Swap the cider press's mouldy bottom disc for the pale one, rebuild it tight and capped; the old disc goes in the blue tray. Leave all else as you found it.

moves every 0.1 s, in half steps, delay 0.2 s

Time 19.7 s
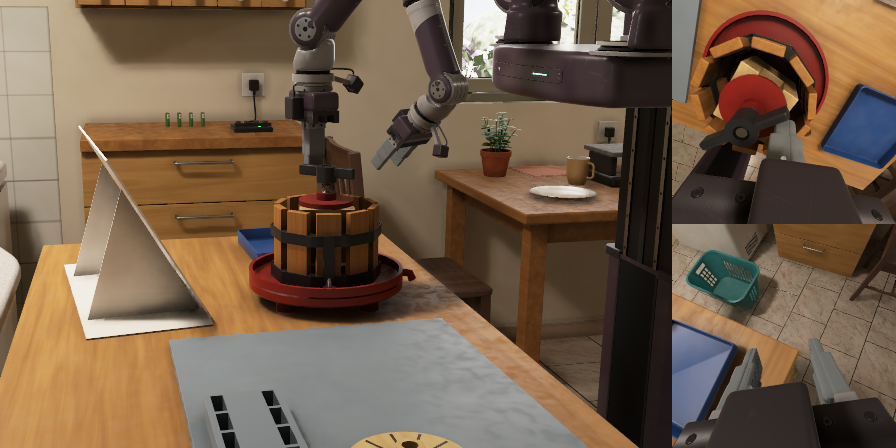C514 R527584724450573546567500574054e543474709 L489569618501600500454501589000e538466601

L528496429501508502500
L553496445501508502500
L568494465500508500500
L575494490499508498500
L574496516499508498500
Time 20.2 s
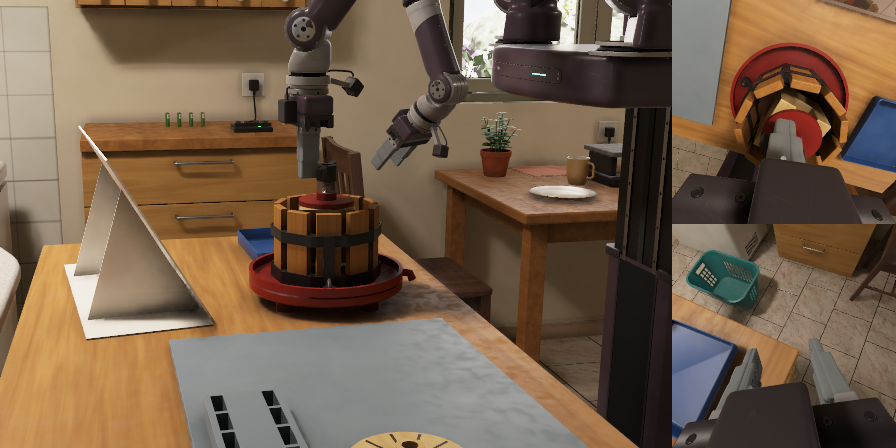C514 R527584724450573546567500574054e543475709 L489569602500600501460499592000e538461591

L562496542500508500500
L544496558499508498500
L519496570499508498500
L491498571500508500500
L464496560500508500500
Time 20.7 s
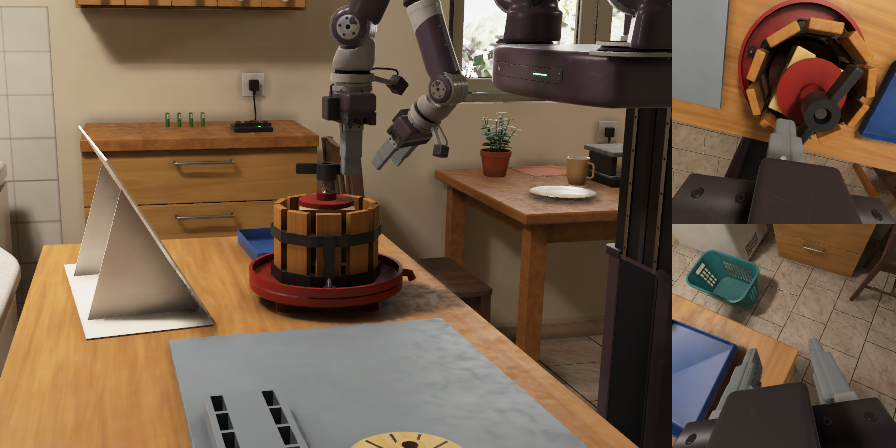C514 R527584724450573546567500574054e543475709 L507568607500600500468500595000e544453596

L445496543502508499500
L433496520502508499500
L430496493501506502500
L435496468501508502500
L449496448501508502500
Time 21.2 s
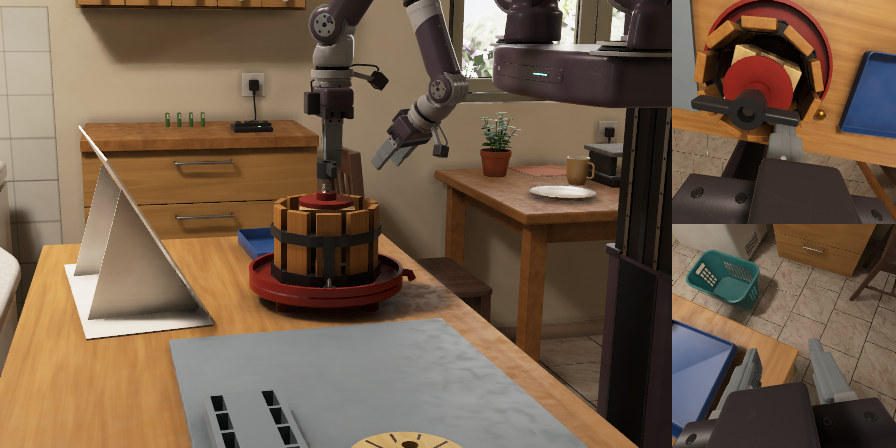C514 R527584724450573546567500574054e543474709 L499568621501600500474501597000e541461603

L475496430501508502500
L500496423501508502500
L528496430501508502500
L550496444500508500500
L568496465500508500500
